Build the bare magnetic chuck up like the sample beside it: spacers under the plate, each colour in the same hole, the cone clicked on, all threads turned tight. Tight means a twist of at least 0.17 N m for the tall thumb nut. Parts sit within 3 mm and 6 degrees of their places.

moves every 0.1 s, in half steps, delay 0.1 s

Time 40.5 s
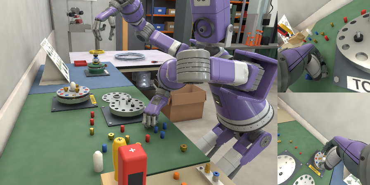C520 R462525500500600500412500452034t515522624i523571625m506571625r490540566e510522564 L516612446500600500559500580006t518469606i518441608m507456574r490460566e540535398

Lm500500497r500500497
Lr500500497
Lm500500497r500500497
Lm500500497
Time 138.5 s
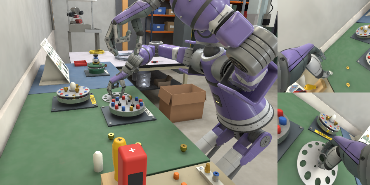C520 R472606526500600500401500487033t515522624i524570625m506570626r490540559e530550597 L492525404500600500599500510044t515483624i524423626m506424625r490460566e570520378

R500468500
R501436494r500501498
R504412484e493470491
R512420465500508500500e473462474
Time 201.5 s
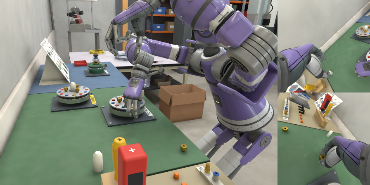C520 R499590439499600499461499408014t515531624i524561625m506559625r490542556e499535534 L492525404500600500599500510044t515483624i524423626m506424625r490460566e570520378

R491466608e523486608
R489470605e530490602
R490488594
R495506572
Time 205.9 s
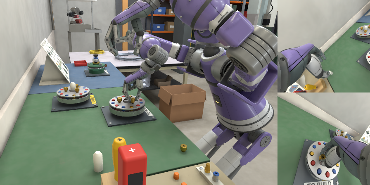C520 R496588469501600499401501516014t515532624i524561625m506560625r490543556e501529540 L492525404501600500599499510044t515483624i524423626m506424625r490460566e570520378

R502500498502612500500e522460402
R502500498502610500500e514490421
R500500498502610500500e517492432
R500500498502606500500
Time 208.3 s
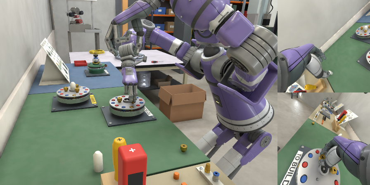C520 R495588469501600500509500400014t516531624i524561626m506559625r490543556e510519561 L492525404501600500599499510044t515483624i524423626m506424625r490460566e570520378

Rt502515495i498490496m500495498
Rt502516495
R502498500500498502500t501510497i499494498m500497499
R504498500500492502500t500502500i500499500m500499500
R504496499500484500500t500499500i500501500m500501500
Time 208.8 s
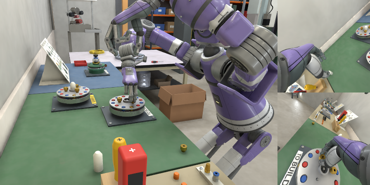C520 R495588469500600500510500400014t516531624i524561625m506559626r490543556e510519561 L492525404501600500599499510044t515483624i524423626m506424625r490460566e570520378

R504494499500474498500t500499500i500501500m500501500
R504492500502456500500t501499499i500502500m500502499
R500496502502426500500t501498499i500503500m500502499
R498500500500402500500t500494500i500507500m500507499r500499503
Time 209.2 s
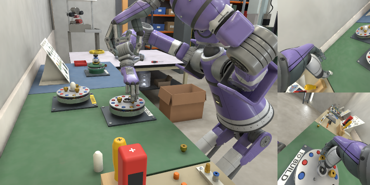C520 R496587469500600500530500405019t516529624i524563626m506562626r490543556e508524560 L492525404500600500599500510044t515483624i524424626m506424625r490460566e570520378

R500502498498392498500t499495500i500505499m500508499r500498506
R500500498500394500500t499498501i500503500m500505500r500497507
R500500500500394500500t499501500m500501500r500499506
R500502500502394500500r500500504e491508398
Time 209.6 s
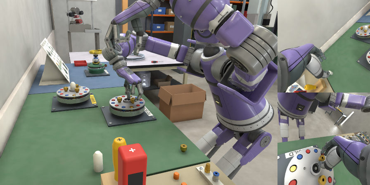C520 R496587469500600499587500451030t516524624i524568625m506569625r490540561e500533545 L492525404501600500599500510044t515483624i524423626m506424625r490460566e570520378

R500502498502392500500r500500503
R500500498502392502500e505496408
R500500500502392502500r500500501e514480419
R500500500502394502500e520466434
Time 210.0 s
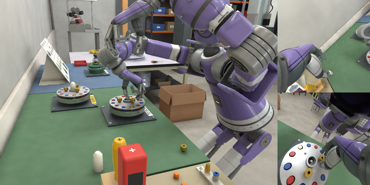C520 R496587469501600499596500528028t515525624i524568626m506569625r490540566e500535525 L492525404501600500599499510044t515483624i524423626m506424625r490460566e570520378

R500500500502392502500e525454443
R500500500502392502500e526452457
R498500502502394502500
R498498500500392502500
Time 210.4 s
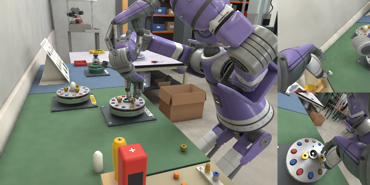C520 R496587469501600500548500587028t515525624i524568626m506569625r490540566e504527514 L492525404501600500599499510044t515483624i524423626m506424625r490460566e570520378

R500500500500392502500
R500500500500394500500
R500500500500394500500
R500500500500394500500
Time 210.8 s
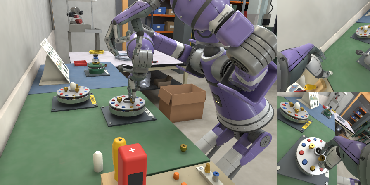C520 R496587469500600500471500596028t515525624i524568626m506569625r490540566e505523516 L492525404500600500599499510044t515483624i524424626m506424625r490460566e570520378

R500500500498394500500e498482562
R500500500500394500500
R500500502500394500500
R500500502500396498500
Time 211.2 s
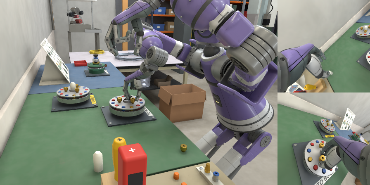C520 R496587469500600500411500545028t515525624i524568626m506569625r490540566e505519528 L492525404500600500599500510044t515483624i524423626m506424625r490460566e570520378

R500500500498394498500e503516605
R500500500498394500500
R500500500498396500500
R500500502498408500500e514534584
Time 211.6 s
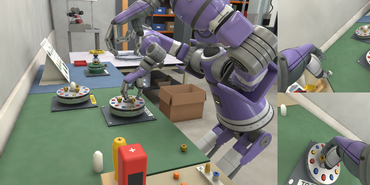C520 R496587469500600500405500469028t515525624i524568626m506569625r490540566e505523549 L492525404500600500599500510044t515483624i524424626m506424625r490460566e570520378

R498500502498450500500
hold
hold
hold
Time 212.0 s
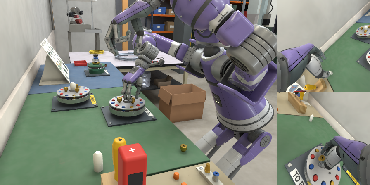C520 R496587469499600500427499432028t515525624i524568626m506569625r490540566e507527561 L492525404500600500599500510044t515483624i524423626m506424625r490460566e570520378

R500506500t500504500i500495500m500496500
R500510500500504498500t500509500i500494500m500490500
Rt500509500i500494500
R500502500500512500500t500504500i500494500m500495500
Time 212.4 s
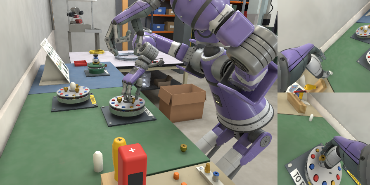C520 R496588469500600500425500433021t515529624i524565626m506565625r490540566e506528560 L492525404500600500599500510044t515483624i524423626m506424625r490460566e570520378

R500500500500548500500t501506498i499496499m500497499
R500502500500588500500t502521492i498490496m499491495r500500498e488470420
R500500498502606500500t504532485i497484493m499485492r500500497
R498500500502610500500t505535483i497482492m499483491
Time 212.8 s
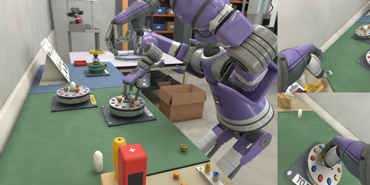C520 R496588469501600499407500463015t515532624i524561626m506561625r490540566e505525552 L492525404501600500599499510044t515483624i524423626m506424625r490460566e570520378

R498498500502610502500t506535482r500500497e497482391
R498498500502612502500t506536482i496482493m499482491r500500497
R498498500502612500500e512486407
R498498500502610500500t506535483i495483493r500500497e518482424
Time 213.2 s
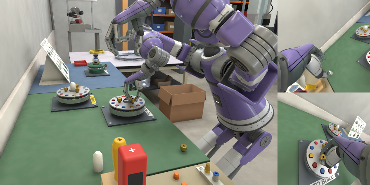C520 R496588469500600500409500542012t515533624i525560625m507561625r490540562e504521529 L492525404500600500599500510044t515483624i524423626m506424625r490460566e570520378

R498498502502612500500t505532485i495484494m499483492
R498498502500610500500t505530487i496485494m499485493r500501497
R500498502500610500500t504528488i497485495m499486494
R500498502502610500500t504527489i497487495m498486493r500501498e499518474
